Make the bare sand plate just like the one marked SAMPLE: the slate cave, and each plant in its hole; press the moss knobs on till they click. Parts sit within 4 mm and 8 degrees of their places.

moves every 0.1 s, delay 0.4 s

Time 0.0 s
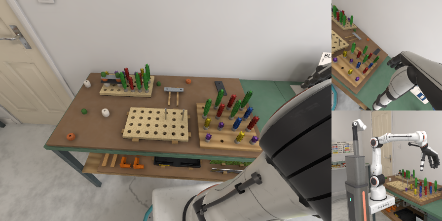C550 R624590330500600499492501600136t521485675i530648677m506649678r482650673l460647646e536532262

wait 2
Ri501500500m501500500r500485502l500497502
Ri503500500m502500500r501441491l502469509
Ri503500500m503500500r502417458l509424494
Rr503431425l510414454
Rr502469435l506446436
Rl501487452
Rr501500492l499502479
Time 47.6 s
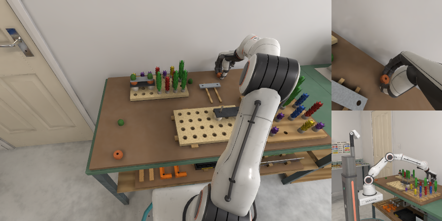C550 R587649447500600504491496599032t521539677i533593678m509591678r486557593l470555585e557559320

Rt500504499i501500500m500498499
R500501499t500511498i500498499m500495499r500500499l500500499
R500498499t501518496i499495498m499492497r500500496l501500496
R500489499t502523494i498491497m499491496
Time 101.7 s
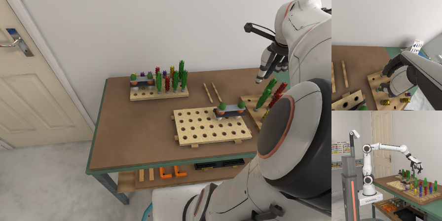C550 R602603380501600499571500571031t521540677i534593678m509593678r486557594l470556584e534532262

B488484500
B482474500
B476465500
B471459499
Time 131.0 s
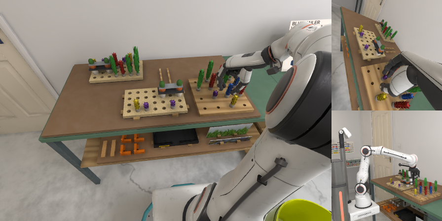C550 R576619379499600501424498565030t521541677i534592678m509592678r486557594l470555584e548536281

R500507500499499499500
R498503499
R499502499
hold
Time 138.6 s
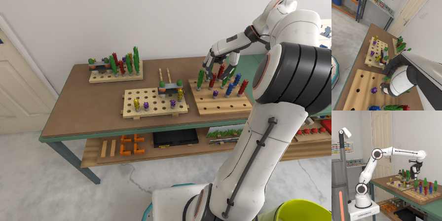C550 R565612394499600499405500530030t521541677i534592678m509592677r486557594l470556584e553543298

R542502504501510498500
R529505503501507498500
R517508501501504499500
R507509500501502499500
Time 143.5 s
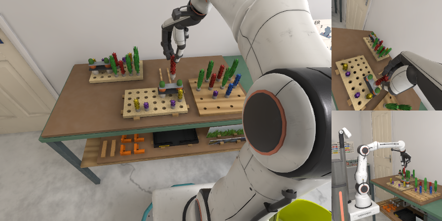C550 R503590396501600499444502583017t521547676i533586678m508585678r486560580l469559572e533533269

R455523498501505501500
R462529498500504501500
R472532498500503501500
R483534499501502501500
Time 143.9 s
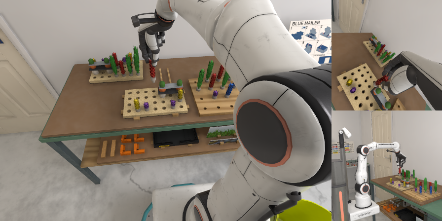C550 R480594395502600499452502588017t521547676i533586678m508585678r486560580l469559572e531533271

R491533499
R498524500
R501514500
R502508500
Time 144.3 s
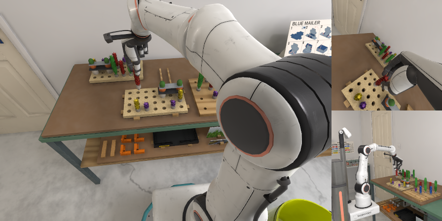C550 R465607394501600499457501590017t521547676i533586678m508585678r486560580l469559572e527534275

R501504500
R501502500t500509498m500496498
R501501499
hold
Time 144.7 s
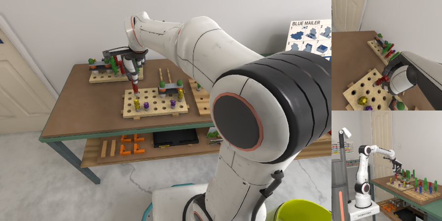C550 R463617394501600500457501590017t521547676i533586678m508585678r486560580l469559572e527534276

hold
hold
R502500500t502510497
R503502502
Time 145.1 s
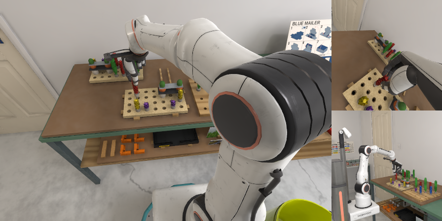C550 R463618395501600500457501590017t520547677i533585678m508585678r486560580l469559572e527534276

R503504503
R502505503
R502506501
R501508499
R501508499
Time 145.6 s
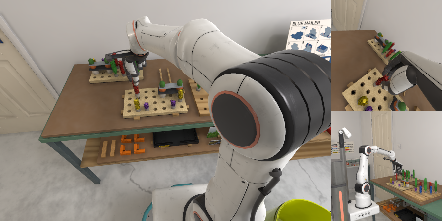C550 R464619395501600500457501590017t521547676i533586678m508585678r486560580l469559572e526534277

R501507499
R501504499
hold
hold
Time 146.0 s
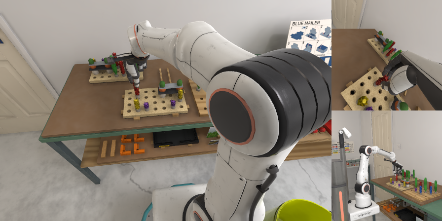C550 R464623396501600500457501590017t521547676i533586678m508585678r486560580l469559572e526534278

Rt501507498i500496499m500497499
Rt500502500i500499500m500499500
Rt500499500i500501500m500501500
Rt500499500i500502500m500502500
Rt500498500i500502500m500502500
Rt500498500i500503500m500503500
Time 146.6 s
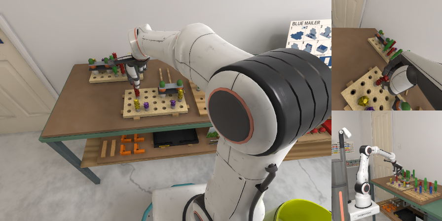C550 R464624396501600500457500590018t521546677i534586678m508586678r486560580l469559572e526534278

R501497499t500496500i500505500m500504500r500499502l500499502
R501490499i500504500m500504500r500499505l501498505
R502483500r500499505l501496506
R509481503r500498509l501498507
R518483506
R531485510r500499507l500501504
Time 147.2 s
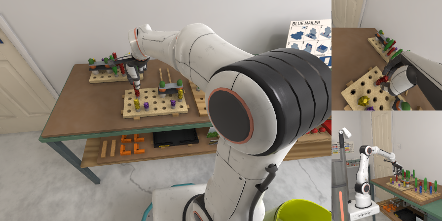C550 R464624396501600500457501590027t521543677i534591678m508590678r486560581l469559573e526534278

R541488513r500500503l501500503
R547491516r500500502
R550492518r500500501
R550492517l500500501
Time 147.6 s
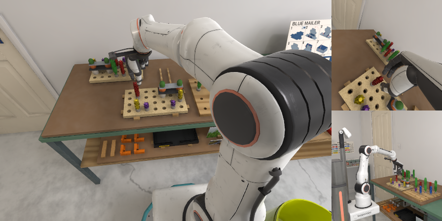C550 R469616398501600500457500590029t521542677i534592678m509592678r486557590l469556581e528534277

R550492517
R551492517
R550492517
R550491517
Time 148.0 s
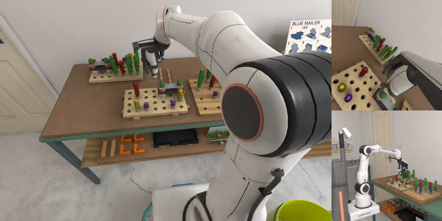C550 R490612405500600500457500590029t521541677i534592678m508592678r486557593l470556584e531534278

R550492517
R549492517
R550492517
R550492517
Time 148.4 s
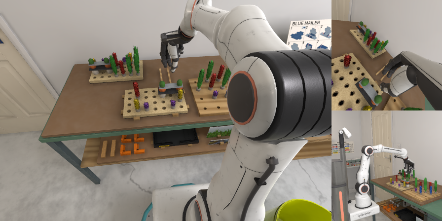C550 R512609412500600500457500590029t521541677i534592678m508592678r486557594l470556584e534535283

R550493517
R550493517
R548493516
R541496513
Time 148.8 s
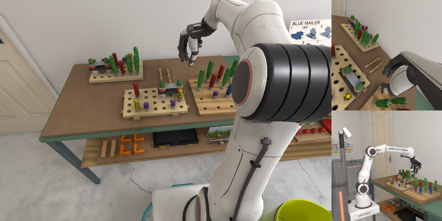C550 R533606419500600499457501590029t521541677i534592678m508592678r486557594l470556584e539538291

R534500511
R521505506
R510509503
R503509500
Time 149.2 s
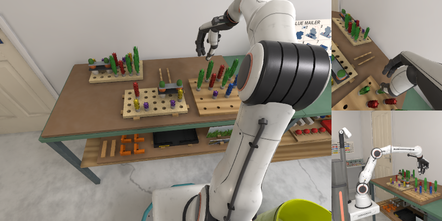C550 R555603427500600499457501590029t521541677i534592678m508592678r486557594l470556584e546543302

R500506500
R500503499
R499501499
hold
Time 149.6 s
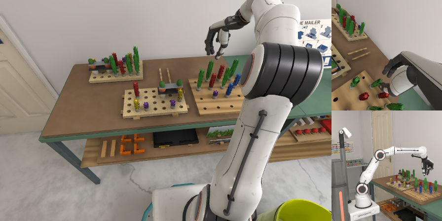C550 R563606429500600499457501590029t521541677i534592678m508592678r486557594l470556584e548545305

hold
hold
R500501499
R499509499
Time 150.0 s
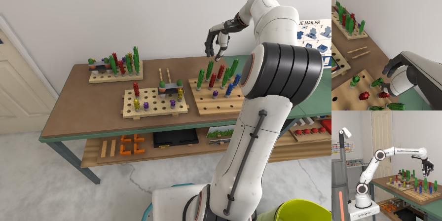C550 R563608429501600499457501590029t521541677i534592678m508592678r486557594l470556584e548545305

R499517500500501501500t501503500i500496500m500497500
R499517500t501505500i500494500m500495500
R500513499i500494500
R499506499t500504500i500494500m500495500
R500501499t500504500i500494500m500495500
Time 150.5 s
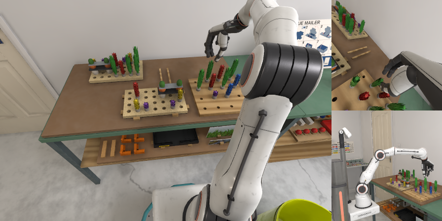C550 R563610430500600499457501590029t521541677i534592678m508592678r486557594l470556584e548545305

Rt500499500i500499500m500499500
Rt500504499i499498499m500499499
Rt501508497i499496498m500498498r500500496l501500497
Rt501511497i499494498m500496498
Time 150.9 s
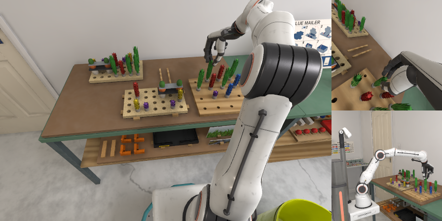C550 R562615430500600499458500591019t521546677i534585679m508586678r486557594l470556584e548545305

R500497499r500500496l501501496
R500490499r500500496l501501496
R498483499r500500496
R490480497r500501496l500501497
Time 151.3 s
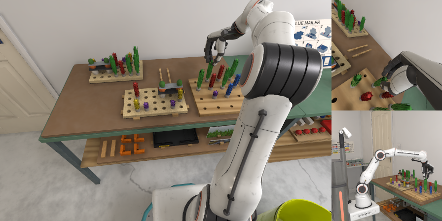C550 R562615430500600499458501591017t521546676i534584678m509585677r486557591l470556582e548545305

R479483494r499501496l500501497
R467488491
R456491488r499501496l500501497
R449494486
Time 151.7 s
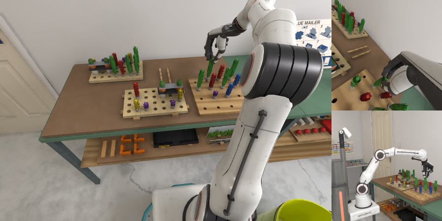C550 R560610429500600499458500591017t521547676i534584678m509585677r486557586l470557578e547544304

R449496487r500501497l500501497
R449498487r500502498
R448498486
R449497486
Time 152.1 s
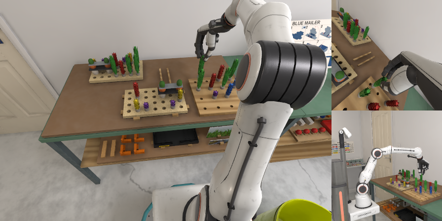C550 R543606425500600500458500591017t521547676i534584678m509585677r486558582l469559574e541540297

R449497487
R449497487
R450497486
R449497485
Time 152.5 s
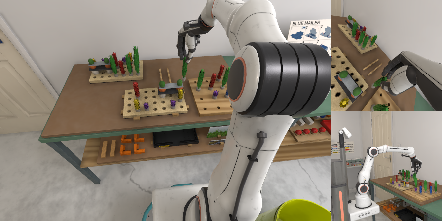C550 R520605420500600500458501591017t521547676i534584678m509585677r486560580l469559572e535537290

R448497486
R450498487
R449498487
R450497487
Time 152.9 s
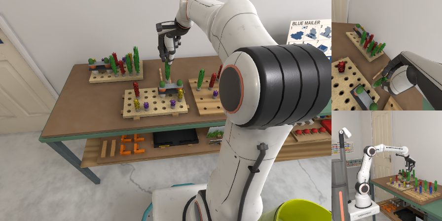C550 R497605415500600500458501591017t521547676i534584678m509585677r486560580l469559572e531536285

R450497486
R450498486
R453500487
R465503490
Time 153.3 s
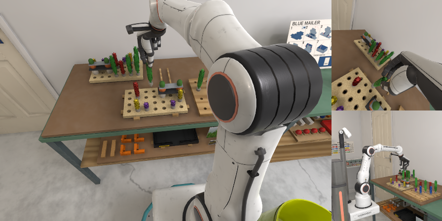C550 R475604410501600500458501591017t521547676i534584678m509585677r486560580l469559572e526536285

R476506493
R488509496
R497509499
R502507500
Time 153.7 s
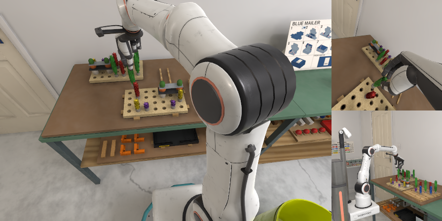C550 R455605405501600500458501591017t521547676i534584678m509585677r486560580l469559572e521537286

R502503499
R502501499
hold
hold
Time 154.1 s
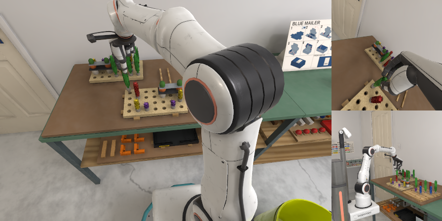C550 R451609405500600500458500591017t521547676i534584678m509585677r486560580l469559572e520537287

hold
R501499499
R501501501
R502503502
R502505503
R502507502
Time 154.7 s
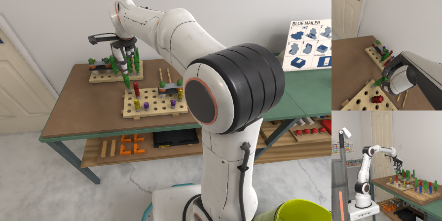C550 R451609405500600500458500591017t521547676i534584678m509585677r486560580l469559572e520537287

R501508500
R501507499
R501506499
R501505499
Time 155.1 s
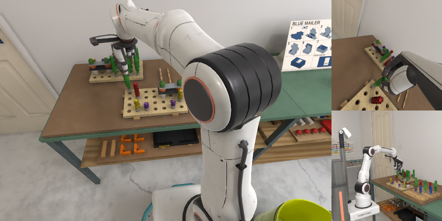C550 R452612406500600500458500591017t521547676i534584678m509585677r486560580l469559572e520538288

R501503499
hold
hold
Rt501507498i499496499m500497499
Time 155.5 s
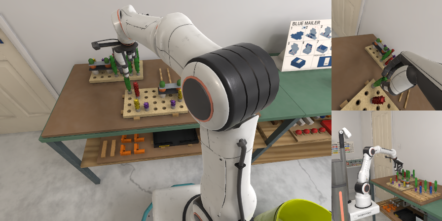C550 R452615406500600500458500591017t521547676i534584678m509585677r486560580l469559572e519538289

R502501499t500502500i500499500m500499500
Rt500499500i500501500m500501500
R501501499t500499500i500501500m500502500
Rt500498500i500502500m500502500
Rt500498500i500503500m500503500
R501497499t500495500i500507500m500505500r500499502l500499502
R501490499t500497500m500504500r500499505l501498505
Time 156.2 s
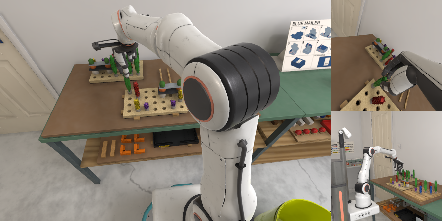C550 R452615406500600500458500591020t521545677i534585678m509586677r486560580l469559572e519538288

R503481499r500499505l502496506
R508474500i500501500r500498509l501498507
R517472501
R531475501r500499506l500500505
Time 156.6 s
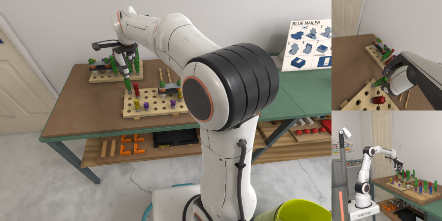C550 R452614406500600500458500591029t521541677i534591678m509591678r486559582l469558574e519538288

R543479502
R551485503r500500503
R553490504l501500501
R555493504
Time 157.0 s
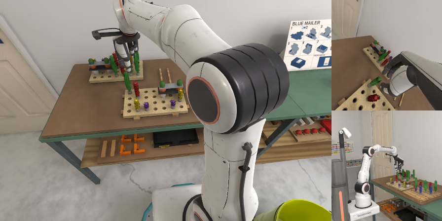C550 R459604406500600500458500591030t521541677i534592678m509592678r486557591l469556582e523536286

R555494503
R554496503
R554497503
R554498504
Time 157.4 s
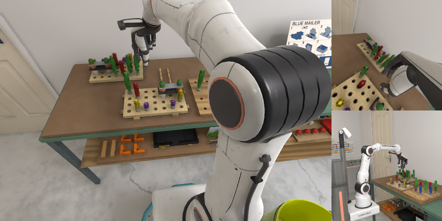C550 R481599408499600500458500591030t521541677i534592678m509592678r486557594l470555584e529535281

R554498504500500498500
R555500503
R555500503
R553501503
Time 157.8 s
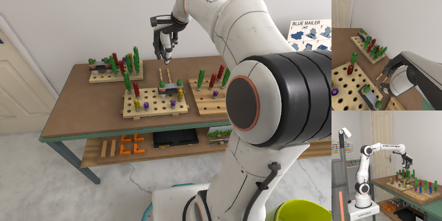C550 R505598409499600500458500591030t521541677i534592678m509592678r486557594l470555584e533534279

R554502504
R554505504
R553508503
R551511503
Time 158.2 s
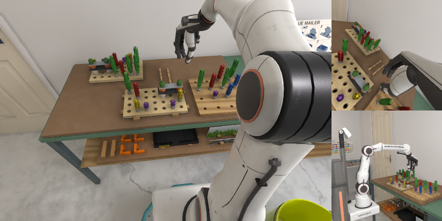C550 R528598410500600500458500591030t521541677i534592678m509592678r486557594l470555584e536534280

R548516503
R539522502
R528525501
R515524500500500499500
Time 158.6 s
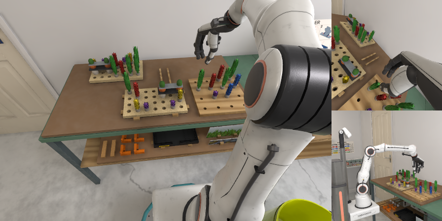C550 R551601412500600500458500591030t521541677i534592678m509592678r486557594l470555584e541536286

R505519500
R501513499
R500507499
R499502499
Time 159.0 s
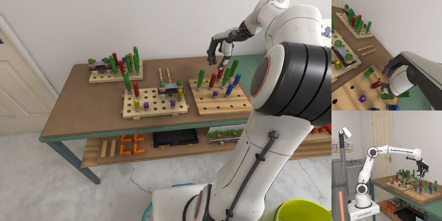C550 R564612413500600499458501591030t521541677i534592678m509592678r486557594l470555584e545538290

R499501499
hold
hold
hold
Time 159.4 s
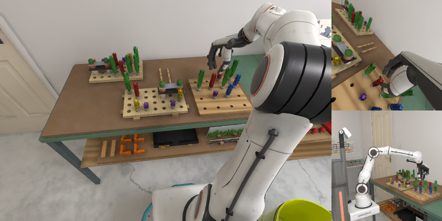C550 R564616413501600499458501591030t521541677i534592678m509592678r486557594l470555584e545538290

R500505498
R499515497i500498499
R499519497t500505500i500493499m500496500
R500517498500499501500i500494500
R500510499t500505500m500496500
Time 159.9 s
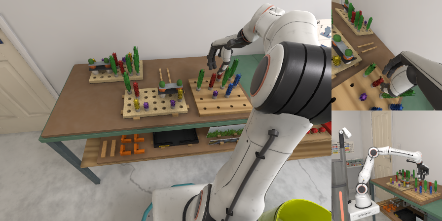C550 R564616413501600500458501591030t521541677i534592678m509592678r486557594l470555584e545538290

R500504499t500504500i499496500m500496500
Rt500504500i500494500m500496500
Rt500501500i500499500m501500500
Rt501504498i499498499m500499499r500500499
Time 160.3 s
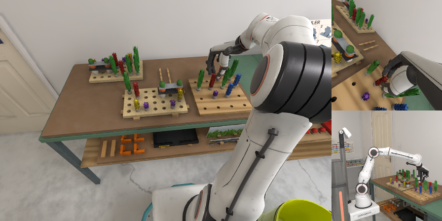C550 R564624412500600499457501590021t521545677i534587678m509588678r486557594l470555584e546538291

Rt501508497i499497498m500498498r500500496l500501497
Rt501511497i499495498m499496498l501500496
R500494499r500500496l501501496
R500486499r500500496l501501496
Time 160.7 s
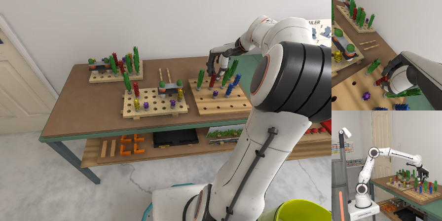C550 R564624412500600499457501590019t521545677i534585679m509587678r486557594l470555584e546538291

R499476497r500500496
R496468495r500501496l500501497
R491462489r500501496l500501497
R486464483
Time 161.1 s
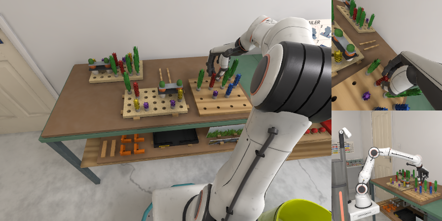C550 R564623412500600499457501590017t521547676i534585678m508586677r486557589l470556580e546538291

R478468476r499501496l500501497
R471475471
R464480468
R460485467r500502498l500501499
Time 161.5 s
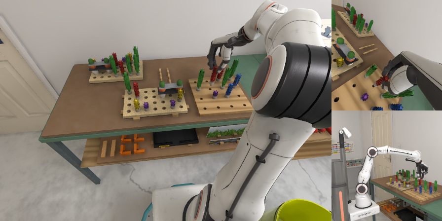C550 R561609409500600500457500590017t521547676i534585678m508586677r486558584l470558576e543536284

R456491469
R455495474499500500500
R452498478r499502499
R451501482
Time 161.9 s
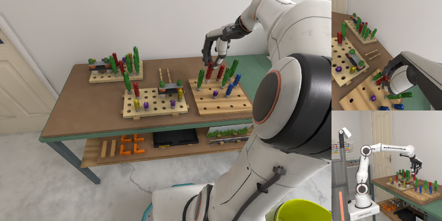C550 R548599397500600500457500590017t521547676i534585678m508586677r486558581l469559573e536533268

R450503485
R449505489
R449507494
R448511498
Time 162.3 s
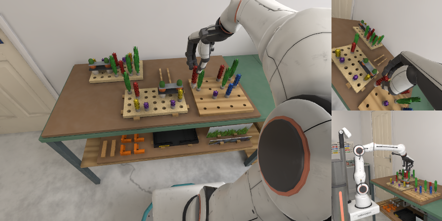C550 R527598387501600500457501590017t521547676i534585678m508586677r486561580l469560573e534532256

R452516501
R456521503
R468524504
R480527503
